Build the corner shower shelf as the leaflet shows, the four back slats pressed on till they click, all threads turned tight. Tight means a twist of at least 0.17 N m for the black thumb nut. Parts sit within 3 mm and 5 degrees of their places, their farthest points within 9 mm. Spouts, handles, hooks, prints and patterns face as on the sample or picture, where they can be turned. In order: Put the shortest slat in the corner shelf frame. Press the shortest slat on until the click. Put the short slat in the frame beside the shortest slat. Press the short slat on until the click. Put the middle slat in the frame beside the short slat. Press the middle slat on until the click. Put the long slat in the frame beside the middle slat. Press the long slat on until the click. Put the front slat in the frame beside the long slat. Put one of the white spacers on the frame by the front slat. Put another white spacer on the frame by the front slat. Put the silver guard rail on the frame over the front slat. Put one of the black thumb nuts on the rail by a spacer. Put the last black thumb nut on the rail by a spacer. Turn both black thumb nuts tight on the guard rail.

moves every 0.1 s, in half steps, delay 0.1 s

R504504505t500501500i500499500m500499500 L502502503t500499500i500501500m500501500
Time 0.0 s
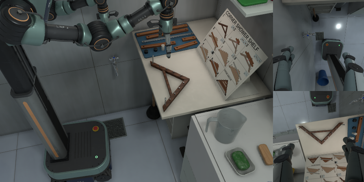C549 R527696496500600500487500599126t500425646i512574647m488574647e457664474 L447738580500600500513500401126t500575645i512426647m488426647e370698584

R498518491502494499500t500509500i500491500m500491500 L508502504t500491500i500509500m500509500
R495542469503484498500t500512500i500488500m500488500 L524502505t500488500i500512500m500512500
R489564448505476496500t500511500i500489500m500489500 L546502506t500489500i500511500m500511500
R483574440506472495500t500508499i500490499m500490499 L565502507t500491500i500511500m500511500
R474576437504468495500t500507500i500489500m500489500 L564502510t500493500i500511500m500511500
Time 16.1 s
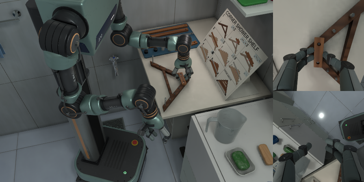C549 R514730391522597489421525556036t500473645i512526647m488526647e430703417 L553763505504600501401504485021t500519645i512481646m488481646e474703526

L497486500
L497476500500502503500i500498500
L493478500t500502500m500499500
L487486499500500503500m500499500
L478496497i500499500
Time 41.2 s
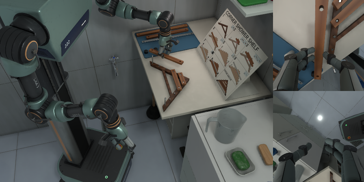C549 R479730382521597487425525561036t500473645i512526647m488526647e396703414 L532752542502600503439504421020t500520645i512483646m488483647e458688571

hold
hold
hold
hold
hold
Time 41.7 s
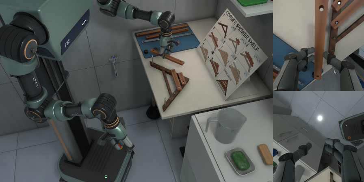C549 R479730381521597487425525561036t500473645i512526647m488526647e397703413 L532752541502600504439504421020t500520645i512483646m488483647e458688570

hold
hold
hold
hold
L499498481502506499500
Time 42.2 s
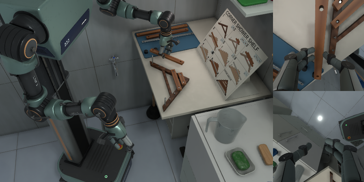C549 R479730382521597487425525561036t500473645i512526647m488526647e397703413 L532752542502600503439504421020t500520645i512483646m488483647e458688570

L499502466503514498500
L500504450504522495500
L500502443505530494500
L501502440505534494500
L502504442507536492500t500492498m500508497
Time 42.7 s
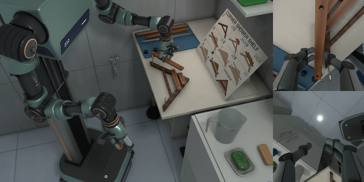C549 R479730382521597487425525561036t500473645i512526647m488526647e397703414 L533753531506600506426508434020t500520645i512483646m488483647e455696556

L501504444506536491500
L500504446504536492500
L499504448504536492500
L501504447503536490500
L500504443503536490500
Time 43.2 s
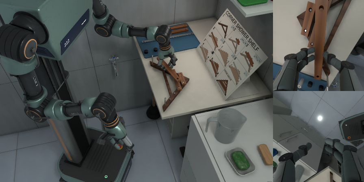C549 R479730382521597487425525561036t500473645i512526647m488526647e397703414 L534755517515599507409517462020t500520646i512483646m488484646e450702540

L502506442501534492500
L502504449501526494500
L502504462501516494500
L500506480500508497500
L498510494
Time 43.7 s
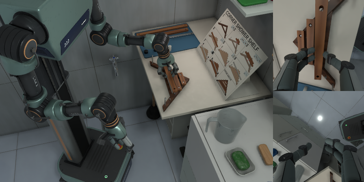C549 R479730382521597487425525561036t500473645i512526647m488526647e397703414 L535757504523597504404523484020t500520646i512483646m488484646e447703529

L498506501
L497502502
hold
hold
hold
